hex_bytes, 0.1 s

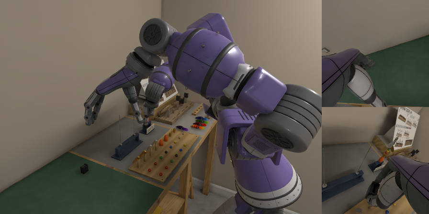R -62 517 1056, -10 99 -2, -9 1 100, 14, tips 15 26 124, 15 65 125, 7 45 63, -10 43 56. L -103 249 524, 0 100 0, 100 0 -5, 96, tips 15 12 123, 21 -106 124, 4 -106 125, -13 -107 122. Base. Camera 711, 1 38 92, 100 -3 0

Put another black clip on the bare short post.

800800800800800800FFF8008008008008008008008008008008008008008008008008008000008008008008008008008008008008008008007B67417C9
